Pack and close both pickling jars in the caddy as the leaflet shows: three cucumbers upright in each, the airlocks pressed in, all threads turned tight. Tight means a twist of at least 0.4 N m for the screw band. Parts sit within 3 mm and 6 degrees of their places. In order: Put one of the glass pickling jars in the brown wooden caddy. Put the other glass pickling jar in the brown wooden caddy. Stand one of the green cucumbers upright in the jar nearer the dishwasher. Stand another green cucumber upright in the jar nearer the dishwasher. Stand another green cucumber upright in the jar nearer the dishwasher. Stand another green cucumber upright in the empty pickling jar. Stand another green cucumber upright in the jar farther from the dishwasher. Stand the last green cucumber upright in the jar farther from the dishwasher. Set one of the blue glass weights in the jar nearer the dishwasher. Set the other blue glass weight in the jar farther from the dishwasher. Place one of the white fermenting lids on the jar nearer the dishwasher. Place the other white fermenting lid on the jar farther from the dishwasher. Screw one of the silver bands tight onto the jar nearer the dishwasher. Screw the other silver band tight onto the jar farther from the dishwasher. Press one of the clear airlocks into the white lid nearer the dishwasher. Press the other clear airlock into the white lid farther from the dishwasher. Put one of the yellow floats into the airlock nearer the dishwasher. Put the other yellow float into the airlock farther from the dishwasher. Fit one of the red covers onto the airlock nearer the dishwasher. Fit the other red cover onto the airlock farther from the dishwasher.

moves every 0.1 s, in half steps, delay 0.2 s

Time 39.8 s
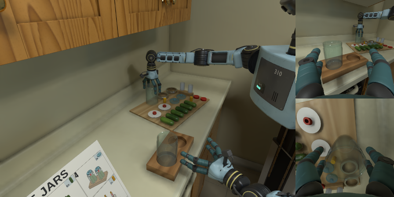C526 R501625530499600500436500577098t519443631i519557631m481557631r481443631e578572520 L542620379446500584584500554112t519566631i519434631m481434631r481566631e623584289

Rt500511500i500488500m500488500r500512500
Rt500504500i500495500m500499500r500506500
Rt500504500i500501500m500501500r500501500
Rt500505500i500490500m500489500r500510500
Rt500511499i500478499m500477499r500521499
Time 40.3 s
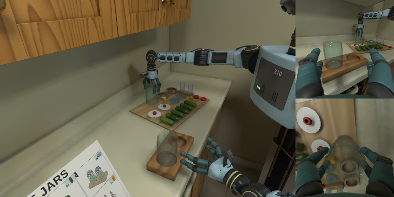C526 R501625530499600500436500577074t519456631i519546631m481547631r481455631e578572520 L542620379446500584584500554112t519566631i519434631m481434631r481566631e623584289

Rt500517499i500469497m500468497r500529497
R502498499m500470497
Rm500471497
Ri500472497
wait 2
R504474498
R505450491
R511434469
R520430438
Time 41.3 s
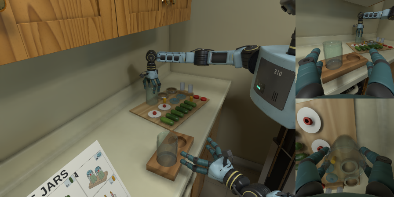C526 R501622530500600500436500577071t519457631i519544631m481545631r481455631e578571520 L542620379446500584584500554112t519566631i519434631m481434631r481566631e623584289

R530442404
R535452380e512510508
R538466366
R540474360
R541480358
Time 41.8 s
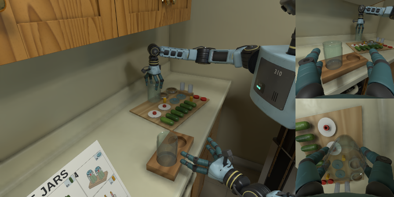C526 R506611512499600501436499577071t519457631i519544631m481545631r481455631e581571523 L542620379446500584584500554112t519566631i519434631m481434631r481566631e623584289

R542484355
R542488355e476504478
R542492355e469500472
R542494355e466490469
R542496355e461490462
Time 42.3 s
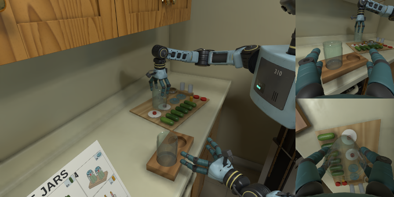C526 R514609481499600501436499577071t519457631i519544631m481545631r481455631e579572520 L542620379446500584584500554112t519566631i519434631m481434631r481566631e623584289

R542498353e454490452
R540500356e453486448
R542502355497498499500e451490438
R542504355e452498431
R542508355e453504422
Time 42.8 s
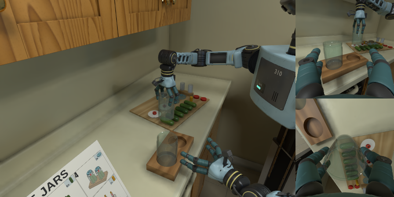C526 R522609452499600501436499577071t519457631i519544631m481545631r481455631e570570511 L542620379446500584584500554112t519566631i519434631m481434631r481566631e623584289

R540512360e453490418
R537514373e461492421
R531518392e469494429
R524526426
R517532456
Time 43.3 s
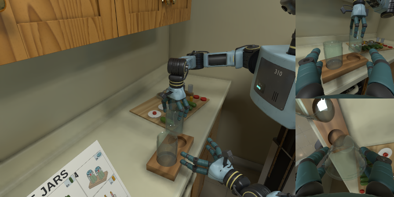C526 R529612426500600501436499576071t519457631i519544631m481545631r481455631e561569495 L542620379446500584584500554112t519566631i519434631m481434631r481566631e623584289

R508526484
R505514496
hold
hold
hold
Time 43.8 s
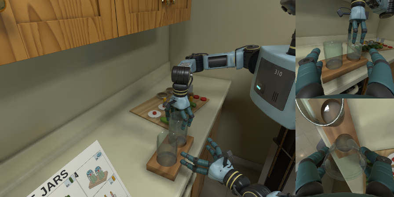C526 R530616422500600500435500576071t519457631i519544631m481545631r481455631e560571492 L542620379446500584584500554112t519566631i519434631m481434631r481566631e623584289

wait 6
R502498506
hold
hold
hold
hold
R503500501
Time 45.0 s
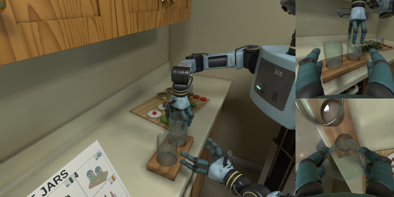C526 R530617422500600500435500576071t519457631i519544631m481545631r481455631e561571492 L542620379446500584584500554112t519566631i519434631m481434631r481566631e623584289

R503504503502500499500
R502508504
R502510504
R502512504
R503512501
R503512501
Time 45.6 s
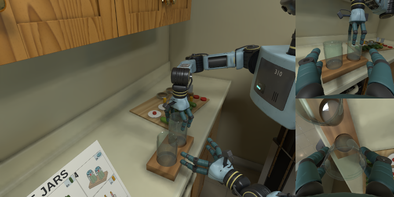C526 R530618422500600501435499576071t519457631i519544631m481545631r481455631e561572492 L542620379446500584584500554112t519566631i519434631m481434631r481566631e623584289

R503512501
R503512503
R503514503
R503514503
R503512503
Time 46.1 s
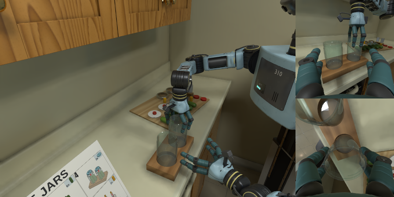C526 R530622422500600501435500576071t519457631i519544631m481545631r481455631e561573492 L542620379446500584584500554112t519566631i519434631m481434631r481566631e623584289

R503512503
R503510503
R503508501t499517499i501473496m501472497r501529497
hold
hold
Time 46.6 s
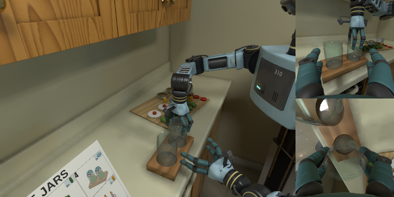C526 R530624422500600501435500576071t519457631i519544631m481545631r481455631e561574492 L542620379446500584584500554112t519566631i519434631m481434631r481566631e623584289

R503498503
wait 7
Rt499516499i501474497m501473497r501528497
Rt500508500i500487500m500487500r500513500
Rt500499500i500501500m500501500r500499500
Rt500498500i500502500m500502500r500498500
Rt500496500i500504500m500504500r500496500
Rt500489500i500510500m500510500r500490500
Ri500510500
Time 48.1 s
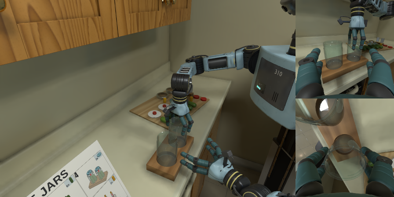C526 R530624422500600501435499576077t519454631i519547631m481548631r481452631e561574492 L542620379446500584584500554112t519566631i519434631m481434631r481566631e623584289

Rt500494500i500506500m500505500r500495500
Rm500501500
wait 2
R501474502
R502450504t499506500i500495500m500494500r500506500
R501430508501502502500t499512500i500489500m500488500r500512500
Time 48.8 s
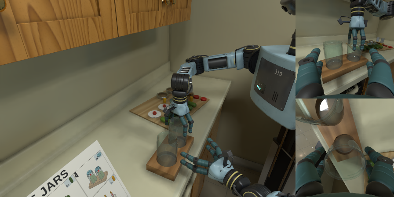C526 R530623423500600501435499576095t519444631i519555631m481556631r481445631e561574492 L542620379446500584584500554112t519566631i519434631m481434631r481566631e623584289

R502428516501506502500t500512500i500489500m500488500r500512500
R501446528503516501500t500512500i500489500m500489500r500512500
R498466538503526503500t500499500i500489500m500489500r500512500
R498484542505536502500i500489500m500488500r500512500
R498490544508542503500i500489500m500488500r500512500e505474524
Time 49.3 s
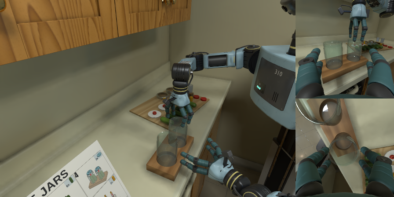C526 R530612425499600501439498579068t519459631i519543631m481542631r481459631e561569494 L542620379446500584584500554112t519566631i519434631m481434631r481566631e623584289

R500490541508546503500t500501500m500493500r500502500e504470520
R500488541509550505500t500509500i500492499m500492499r500508499
R501488539508550503500t500504500i500495500m500495500r500504500
R500488541510550503500t500512500i500496500m500497500r500504500e506474515
R499490539509550501500t500512500e506474515
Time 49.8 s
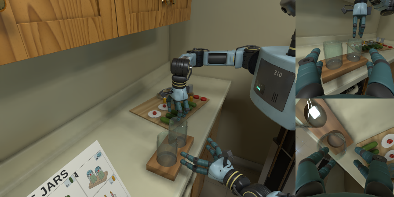C526 R529610434498600507469492595053t518460631i519529631m481528631r481472631e562565499 L542620379446500584584500554112t519566631i519434631m481434631r481566631e623584289

R499490539509550501500t500512500e505474513
R501494539509550501500t500503499i500492498m500492498r500508498e505470511 Le500502500
R500494537511548500500t500508497i500483495m500483495r500518495e503474507
R498500538511548500500t500502500i500501500m500501500r500499500e502482506
R498508538511550500500e504492505
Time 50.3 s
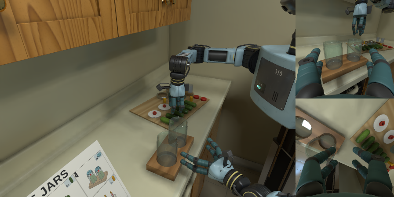C526 R529608442501599514504486599031t518473630i519520630m481520630r481480630e564559502 L542620379446500584584500554112t519566631i519434631m481434631r481566631e623584289

R500522537510550498500
R500534537508550499500
R500546537507548497500
R500558537507548497500
R500572537509548496500
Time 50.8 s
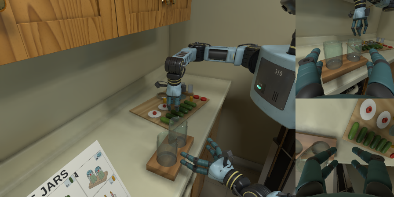C526 R528612448507598519534480592036t518474631i519526631m481526631r481474631e565560504 L542620379446500584584500554112t519566631i519434631m481434631r481566631e623584289

R501584534509546496500
R500586532507538497500
R503582529504528498500
R505570524502516499500
R507558517
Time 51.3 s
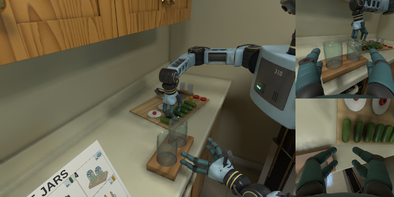C526 R528627455516597521560474576036t518474631i519526631m481526631r481474631e565567505 L542620379446500584584500554112t519566631i519434631m481434631r481566631e623584289

R506538510
hold
hold
hold
hold
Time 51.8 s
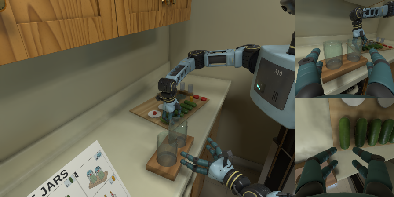C526 R529636458517596520563473573036t518474631i519526631m481526631r481474631e566570506 L542620379446500584584500554112t519566631i519434631m481434631r481566631e623584289

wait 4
R504516505
R506532510
R510544513
R510546513
R508538510
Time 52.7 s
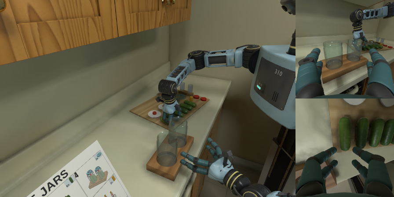C526 R530641459518596520563473573036t518474631i519526631m481526631r481474631e567571506 L542620379446500584584500554112t519566631i519434631m481434631r481566631e623584289

R507528508
R506516504
hold
R503502501500502500500
Rt500506500i500494500m500495500r500505500
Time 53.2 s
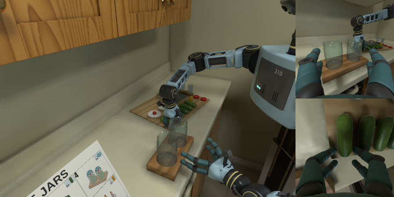C526 R530646460517596520563473573036t518474631i519526631m481526631r481474631e568573506 L542620379446500584584500554112t519566631i519434631m481434631r481566631e623584289

Rt500502500i500498500m500498500r500501500
Rt500505499i500493499m500492499r500507499
Rt500505500i500495500m500496500r500504500
Rm500496500
Rt500499500i500501500m500497500r500503500
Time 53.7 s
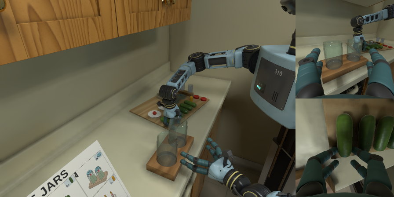C526 R530646460518596520564473572027t518479631i519522631m481520631r481479630e568574506 L542620379446500584584500554112t519566631i519434631m481434631r481566631e623584289

Rm500496501r500504501
hold
Rt500503499i500496499m500499499r500501499
Rt500508498i500489497m500493497r500507497
Rt500512497i500483495m500488495r500512495
Rt500510497i500485495
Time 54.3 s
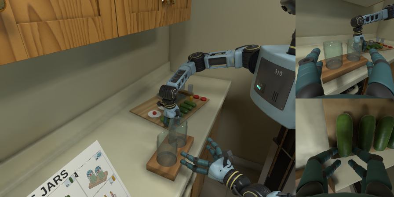C526 R530646460518596520564473572027t518478631i519522631m481516631r481483631e568574506 L542620379446500584584500554112t519566631i519434631m481434631r481566631e623584289

Ri500485495
Rt500509497i500485495
Ri500484495
Rt500510497m500497499r500503499
hold
Ri500484494
Ri500483494m500496498r500504498
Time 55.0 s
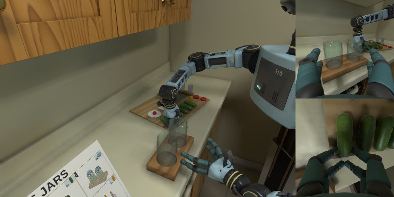C526 R530646460518596520564473572023t518481630i519520631m481506627r481493627e568574506 L542620379446500584584500554112t519566631i519434631m481434631r481566631e623584289

R503486501
R503462501
R500434494497500499500
R496414480493504494500
R492404469487508488500
R488404460477514481500
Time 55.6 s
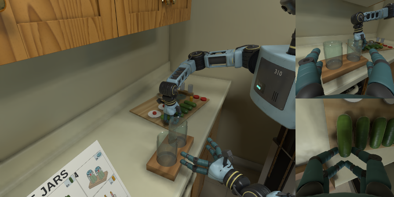C526 R530636458519596518564474572023t518481630i519520631m481506627r481493627e568571507 L542620379446500584584500554112t519566631i519434631m481434631r481566631e623584289

R486408456470518475500
R486414456465522473500
R487420458465522473500
R488424460464522476500
R488428460464522476500
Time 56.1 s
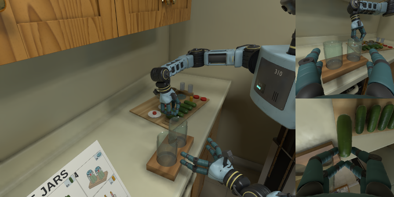C526 R527620450534594497569477569023t518481630i519520631m481506627r481493627e565567504 L542620379446500584584500554112t519566631i519434631m481434631r481566631e623584289

R488434460462522477500
R489440457460522477500
R489444457461522479500
R489448457461522479500
R489452457461522479500
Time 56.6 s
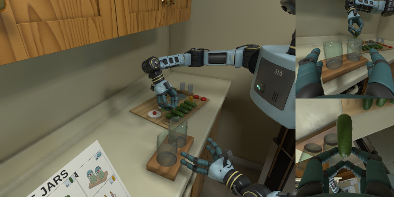C526 R525605439547581465576483563023t518481630i519520631m481506627r481493627e563567501 L542620379446500584584500554112t519566631i519434631m481434631r481566631e623584289

R489456457459524480500
R489458457458524482500
R491462456458522482500
R489464457459522484500
R490470454459522484500
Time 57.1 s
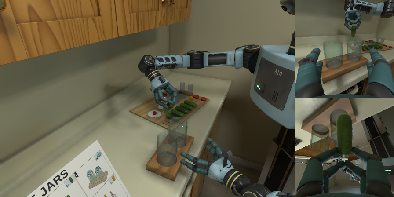C526 R522596430549561438583488554023t518481630i519520631m481506627r481493627e563570499 L542620379446500584584500554112t519566631i519434631m481434631r481566631e623584289

R490472454457522485500
R490478454458524487500
R490482454456524488500
R490488454456524488500
R489490453457522490500
